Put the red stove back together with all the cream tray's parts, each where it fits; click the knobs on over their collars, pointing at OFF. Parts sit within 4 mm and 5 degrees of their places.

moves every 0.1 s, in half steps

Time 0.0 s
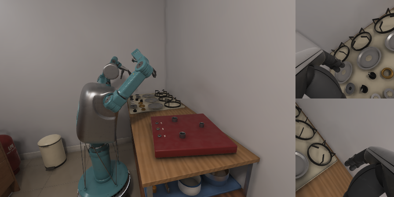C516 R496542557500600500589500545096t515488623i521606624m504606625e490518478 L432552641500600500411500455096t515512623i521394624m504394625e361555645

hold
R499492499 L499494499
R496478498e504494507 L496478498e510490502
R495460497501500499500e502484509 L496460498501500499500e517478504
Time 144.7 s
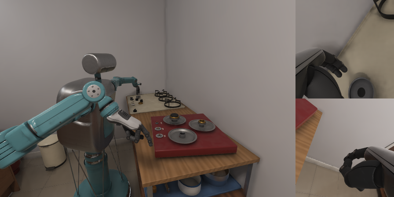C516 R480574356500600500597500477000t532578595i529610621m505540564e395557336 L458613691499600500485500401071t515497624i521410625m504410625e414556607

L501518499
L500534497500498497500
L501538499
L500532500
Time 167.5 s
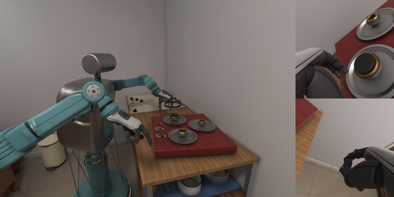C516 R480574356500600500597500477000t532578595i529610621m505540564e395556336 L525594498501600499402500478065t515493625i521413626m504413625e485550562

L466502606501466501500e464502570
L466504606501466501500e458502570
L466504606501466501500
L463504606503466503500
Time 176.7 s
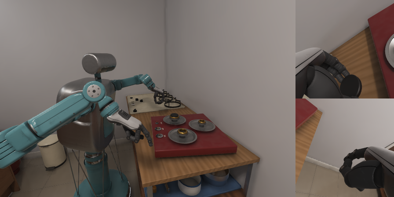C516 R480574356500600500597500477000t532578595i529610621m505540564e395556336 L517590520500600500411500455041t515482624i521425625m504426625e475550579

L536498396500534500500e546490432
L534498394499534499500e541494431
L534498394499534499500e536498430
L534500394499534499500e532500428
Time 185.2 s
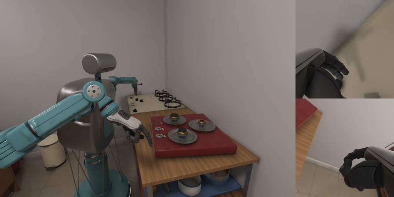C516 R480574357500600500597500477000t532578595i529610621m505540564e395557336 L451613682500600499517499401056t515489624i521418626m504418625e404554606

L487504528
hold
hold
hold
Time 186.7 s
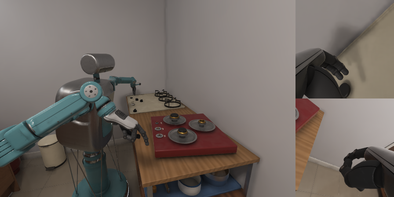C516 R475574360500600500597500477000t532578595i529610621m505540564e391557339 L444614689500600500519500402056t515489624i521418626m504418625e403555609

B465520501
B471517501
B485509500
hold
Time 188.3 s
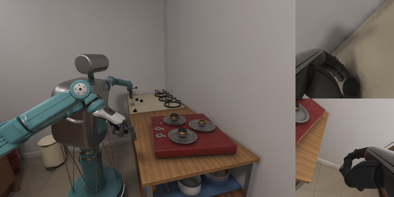C516 R465574367500600500597500478000t532578595i529610621m505540564e380557346 L434626696500600500520500402044t515482625i521423626m504423625e395556617

hold
Lt500501500
hold
Lt500497500i500504500m500503500
Lt500495500i500506500m500505500
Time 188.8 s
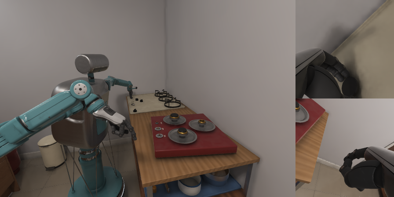C516 R465574367500600500597500478000t532578595i529610621m505540564e380557346 L434627696500600500520500402042t515482625i521425626m504425625e395556617

Lt500495500i500506500m500505500
Lt500495500i500506500m500505500
Lt500495500i500501500m500505500
Lt500501500m500505500
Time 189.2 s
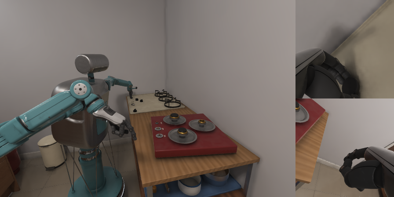C516 R465574367500600500597500478000t532578595i529610621m505540564e380557346 L434627696500600500520500402034t515478625i521429626m504431625e395556617

Lm500505500
Lt500495499i500505499m500501500
Lt501487497i500508498m500501499
Lt501486497i500508498
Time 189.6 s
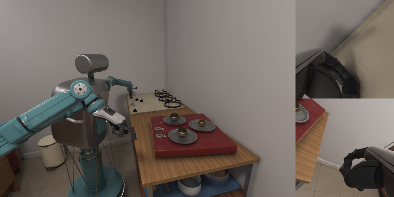C516 R465574367500600500597500478000t532578595i529610621m505540564e380557346 L434627695500600500520500402032t515478624i521430625m504432625e395556617

L501496499m500502499
L504470496500502500500m500503499
L509444489500504500500i499509498
L523430466500510500500
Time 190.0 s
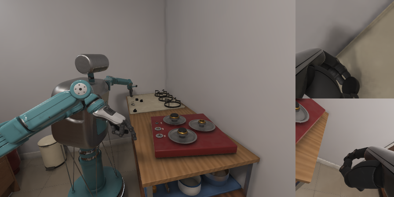C516 R465574367500600500597500477000t532578595i529610621m505540564e380557346 L435619693500600500518500402031t515477624i521430625m504431625e392555616

L541428444500516500500t501488498
L554438428500520500500t501486498i499510498m500504499
L560450420500522500500t501485497i499511498e478498496
L563460417499524501500
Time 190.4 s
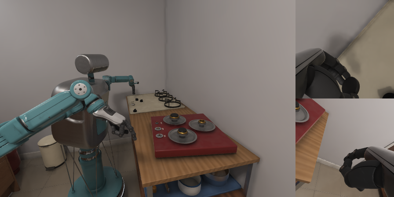C516 R465574367500600500597500477000t532578595i529610621m505540564e380557346 L447606678500600501503501400031t515477625i521430626m504432625e385552615

L566464414497526500500
L566470412497526500500
L566474412500524500500
L569478412500524500500
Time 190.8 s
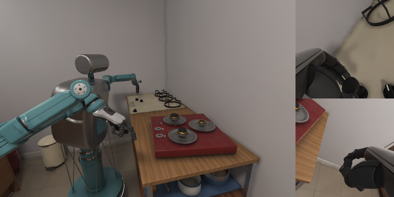C516 R465574367500600500597500478000t532578595i529610621m505540564e380557346 L461600660500600501485501401031t515477625i521430626m504432625e385552615

L567480410497526500500
L567480410497526500500
L566480412500526500500
L566484412500526500500
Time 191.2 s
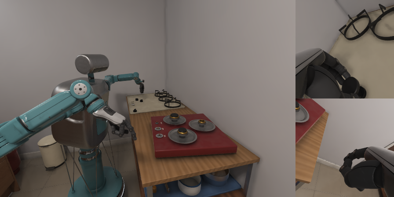C516 R465574367500600500597500478000t532578595i529610621m505540564e380557346 L476595641500600501466501406031t515477625i521430626m504432625e392552616

L566486412497526500500
L567486410497526500500
L567488410500526500500
L567488410500526500500
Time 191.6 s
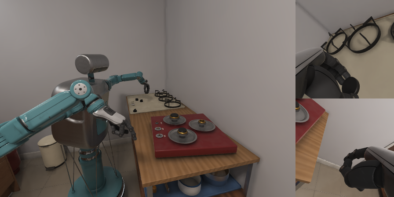C516 R465574367500600500597500477000t532578595i529610621m505540564e380557346 L490593621500600500448500414031t515477625i521430626m504432625e404553617

L566488412500524500500
L566490412499524501500
L567492410497526500500e573500486
L567492410499526499500
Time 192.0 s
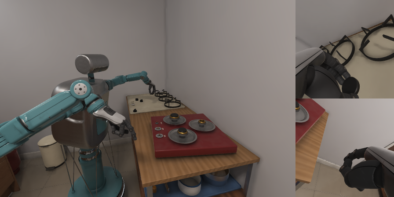C516 R465574367500600500597500477000t532578595i529610621m505540564e380557346 L505591602500600500433499426031t515477625i521430626m504432625e420554614

L566492412500526497500
L566496412500526500500
L567496410500526500500
L567496410500526500500
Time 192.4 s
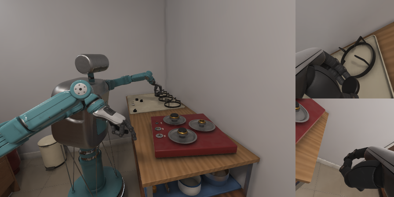C516 R465574367500600500597500477000t532578595i529610621m505540564e380557346 L520590583499600500420500440031t515477625i521430626m504432625e436554608

L567496410499526499500
L567498410499526499500e566494451
L566500412500526500500
L566500412501524499500
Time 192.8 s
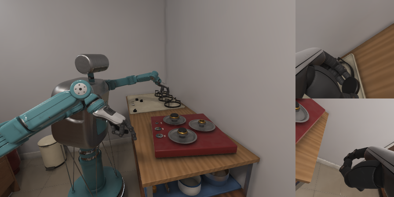C516 R465574367500600500597500477000t532578595i529610621m505540564e380557346 L534589564499600500410499456031t515477625i521430626m504432625e452554597

L566502409500524497500
L566504409499526499500
L566504412499526499500t500486496
L564506413499526499500
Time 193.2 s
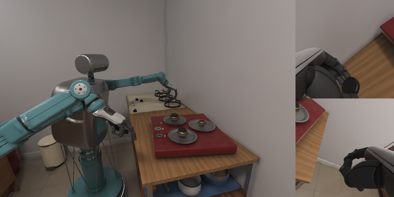C516 R465574367500600500597500477000t532578595i529610621m505540564e380557346 L549590545499600500403499474031t515477624i521430626m504432625e464554582

L563508417500524497500e543494419
L552508432500520497500
L537506451500514497500
L518506476
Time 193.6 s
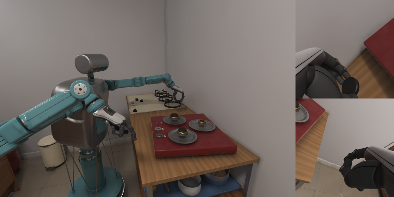C516 R465574367500600500597500477000t532578595i529610621m505540564e380556346 L559592532500600500401500487031t514477624i521430626m504432625e472553567

hold
hold
hold
B501499499
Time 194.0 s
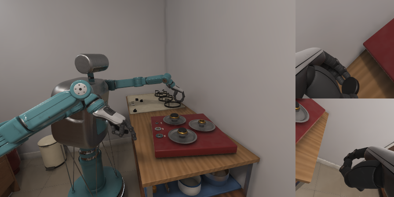C516 R465574367500600500597500477000t532578595i529610621m505540564e380556346 L559592531500600500401500487031t514477624i521430626m504432625e472554566

B506495490
B515487473
B523479456
B529473445
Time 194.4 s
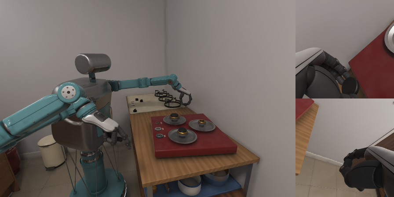C516 R460574351500600500595500468000t532578595i529610621m505540564e375556341 L570592505500600500400500497031t514477624i521430626m504432625e484554552

L500498497 B531471442
B529473446
B524479456
B515487471
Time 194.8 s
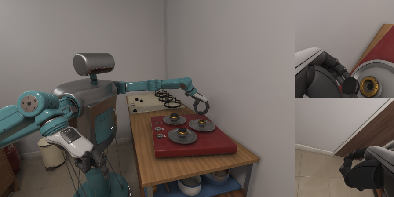C516 R450574326500600500589500454000t532578595i529610621m505540564e363556329 L582592462500600500401500512031t514477624i521430626m504432625e505554520

hold
hold
Lt502486497m500504498
hold
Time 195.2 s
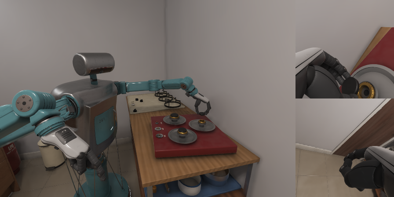C516 R449574326500600500588500453000t532578595i529610621m505540564e362556328 L582592461500600500401500513031t514477624i521430626m504432625e507553516

hold
hold
hold
hold
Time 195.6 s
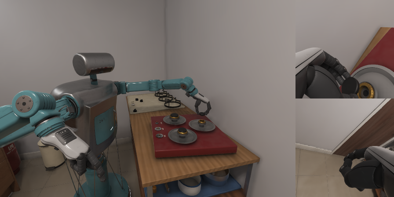C516 R449574326500600500588500453000t532578595i529610621m505540564e362556328 L582592461500600500401500513031t515477624i521430626m504432625e507554516

L500504500
L500526497
L500546497
L500550497
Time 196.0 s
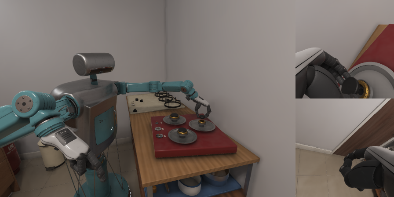C516 R449574326500600500588500453000t532578595i529610621m505540564e362556328 L582598460500600500401500513031t515477624i521430626m504432625e507556516

L500540497
L499522499
hold
Li500512497
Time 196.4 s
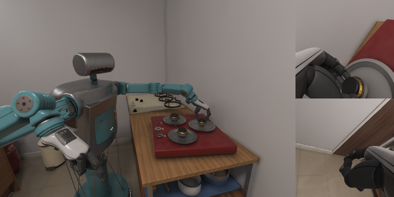C516 R449574326500600500588500453000t532578595i529610621m505540564e362556328 L582603460500600500401500513031t515477624i521430626m504432625e507559516

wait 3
L500498500
hold
L500498500
hold
hold
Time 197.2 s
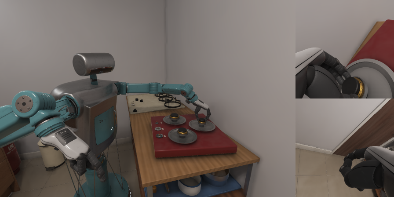C516 R449574326500600500588500453000t532578595i529610621m505540564e362556328 L582602460500600500401500513031t515477624i521430626m504432625e507559516

L500502503t501489498i500509498m500503499
L500504503t500496500i500503500m500501500
Lt500501500i500499500m500499500
Lt500501500i500499500m500498500
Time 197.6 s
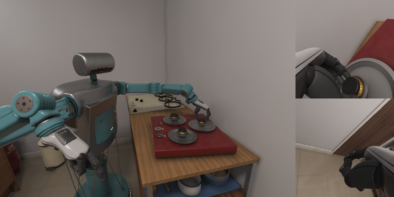C516 R449574326500600500588500453000t532578595i529610621m505540564e362556328 L582603460500600500401500513034t514479624i521429626m504431625e507559517

Lt500501500i500498500m500498500
L500498503t500502500i500498500m500497500
L496480514500496500500t500505500i500494500m500494500
L493462531499492499500m500494500
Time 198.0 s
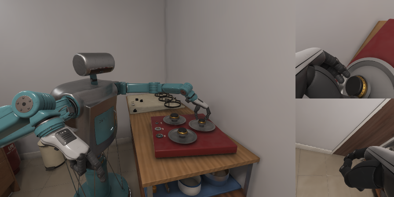C516 R449574326500600500588500453000t532578595i529610621m505540564e362556328 L582600462501600500401501511042t514482624i522425626m503426625e507559518

L487466563500486497500t501503500
L479484594500478497500i500499499e484492587
L476496608500476497500e476496594
L474498609500474497500e471498590
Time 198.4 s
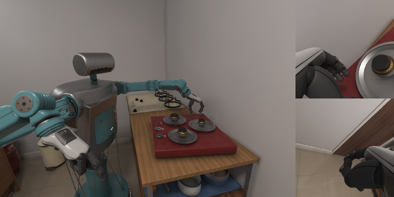C516 R449574326500600500588500453000t532578595i529610621m505540564e362556328 L577596482504600500400504495046t515484624i522423625m503423625e504557534

L473500608500474497500m501499500
L474504606500474497500
L476502608500474497500
L474504609503476497500
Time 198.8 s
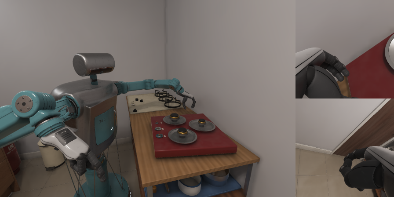C516 R449574326500600500588500453000t532578595i529610621m505540564e362556328 L571597505507600501403507476046t515484624i522423625m504422625e496557551

L476504608503476497500
L476506608503474497500
L476506608500474497500
L476508608502474496500e449492551
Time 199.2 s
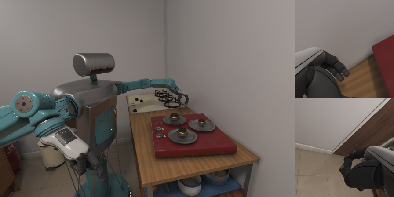C516 R449574326500600500588500453000t532578595i529610621m505540564e362556328 L566598529509600503410510458046t515484624i522423625m504422625e485558564

L476508608503474497500
L474506606503476497500
L476510608503476497500
L476510608503474497500
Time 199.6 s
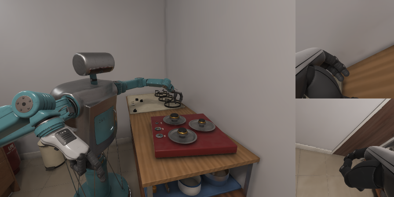C516 R449574326500600500588500453000t532578595i529610621m505540564e361556328 L560600552510599507419513443046t515484624i522423625m504422625e474556573

L476508608503474497500
L474510606503474497500
L476510608503474497500
L476512608503476497500
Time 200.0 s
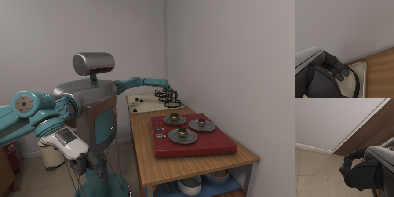C516 R449574326500600500588500453000t532578595i529610621m505540564e361556328 L555602575511599511432515428046t515484624i522423625m504422625e465555579

L476512605503476497500
L476512599503476497500
L481510581504480499500
L487508557504486499500
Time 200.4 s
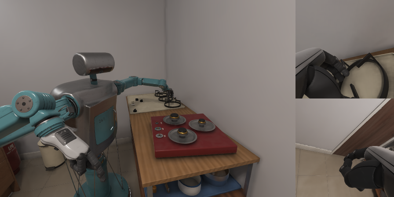C516 R449574326500600500588500453000t532578595i529610621m505540564e361556328 L550604595510598515444518419046t515484624i522423625m504422625e459554581

L493504531501492499500
hold
hold
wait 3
Lt500503500i499496501m500505499
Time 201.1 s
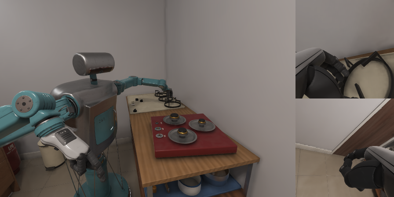C516 R449574326500600500588500453000t532578595i529610621m505540564e361556328 L549605597510598515446518418046t515484624i522423625m504422625e458553582

Lt500511501i498487502m500517489
Lt500521501i496481501m501530471
Lt500523499i495478498m501526460
Lt500517498i496485497m502515463
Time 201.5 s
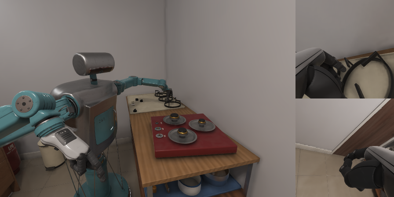C516 R449574326500600500588500453000t532578595i529610621m505540564e361556328 L549605597510598515446518418061t515504625i518402626m505452596e458554582

Lt500509498m501505482
Lm500502493
Lm500500497
L500504500t500498501i499504501
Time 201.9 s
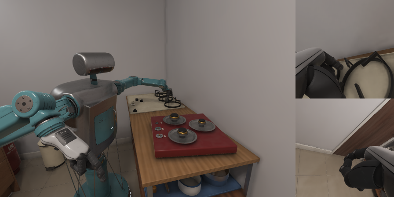C516 R449574326500600500588500453000t532578595i529610621m505540564e361556328 L549605597510598515446518418070t515512623i516396624m506457576e458554582

L500520500500502500500t500492501i500509501
L499534501500504500500t500489501i500512500m500500499
L499538501t500487501i500507499
L500532500i500504498
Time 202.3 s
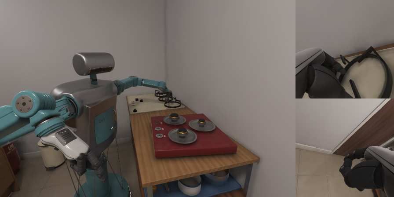C516 R449574326500600500588500453000t532578595i529610621m505540564e361556328 L549611597510598515445518419053t515502626i515410626m506456575e459554582

L500528500t500495499i500501499
L500524500t500497498i500505500
L500516500t500499499i500502500
Lt500498500i500507500m500500499
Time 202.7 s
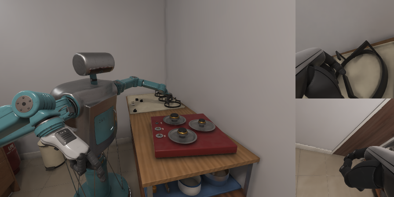C516 R449574326500600500588500453000t532578595i529610621m505540564e361556328 L549616597510598515445518419045t515495624i515413625m506457574e460555581

Li500503500m501500500
Lt500498500m501500500
Lt500491500i500506500m500500499
Lt500497500i500505500m499500500
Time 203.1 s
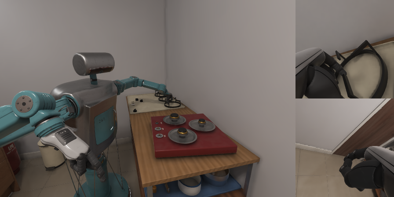C516 R449574326500600500588500453000t532578595i529610621m505540564e361556328 L549616597510598515445518419037t515490625i515419625m507456574e460555581

Lt500496500i500505500
Lt500497500i500499500m500500501
Li500499500
Lt500496500
Lt500496500
Lt500501500
Lt501489499i501513499m500500498
Lt501477496i502525496m500500497
Lt502467492i503533492m500500497
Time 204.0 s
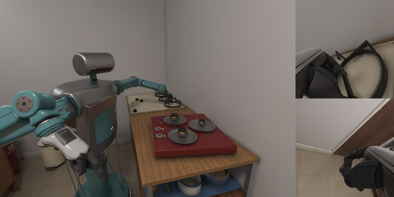C516 R449574326500600500588500453000t532578595i529610621m505540564e361556328 L549616597510598515445518419030t515484624i515421625m506456572e460555581

Li503531492m500500497
L500498500t503466491i504533491m500500497
L500484500m500500497
L500468500m500500497
L499448496501502499500
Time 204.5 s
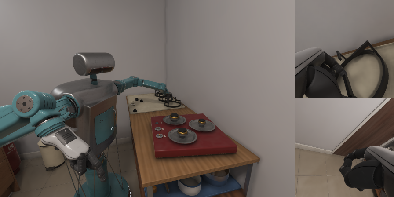C516 R449574326500600500588500453000t532578595i529610621m505540564e361556328 L549613597510598514445518419030t515484625i516421625m506456568e459554581

L498434489504504499500m500500497
L493430468501512499500e483496508
L489436443501520499500m500500497e477496510
L486442421501528499500e477496510
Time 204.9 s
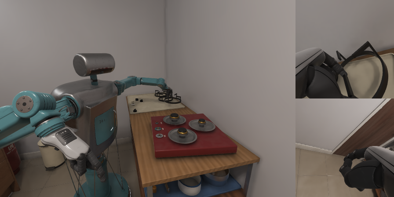C516 R449574326500600500588500453000t532578595i529610621m505540564e362557328 L548600590511598514438518424030t515484625i516421625m506456565e455553583

L485444409501534499500
L486454403500538500500m500499499
L489460397500540500500
L493466396500540500500
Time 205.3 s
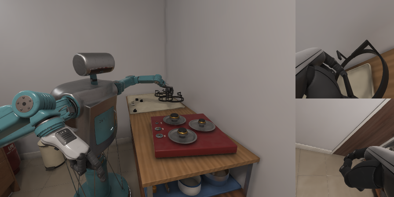C516 R449574326500600500588500453000t532578595i529610621m505540564e362556328 L545590570515598511420518443030t515484625i516421625m506456563e452552584

L496468396501540499500
L500472398501540499500
L503474398499538499500
L505478401499538499500
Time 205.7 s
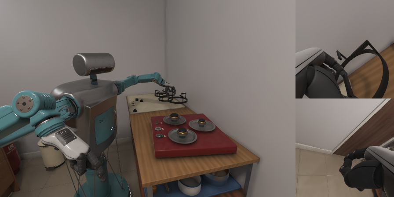C516 R449574326500600500588500453000t532578595i529610621m505540564e362556328 L545584548517598506407518469030t515484625i516421625m506455563e457552582

L508480401500538500500
L513482400499540499500
L517484402499540499500
L519488405500538497500
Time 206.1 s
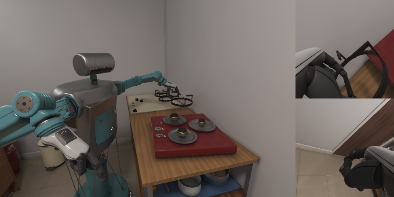C516 R449574326500600500588500453000t532578595i529610621m505540564e362556328 L548581526517598501402517497030t515484625i516421625m506455563e467553578

L521490403500538497500e551500470
L527492404499540499500e553498463
L529494404499540499500e555498459
L531500405499538499500
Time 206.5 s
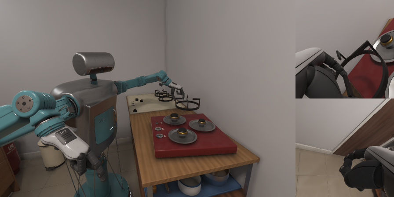C516 R449574326500600500588500453000t532578595i529610621m505540564e361556328 L554580505517599496405517526030t515484625i516421625m506455563e479553570

L535502407499538499500
L538504410497538497500
L537508416497534497500
L535510425497530497500
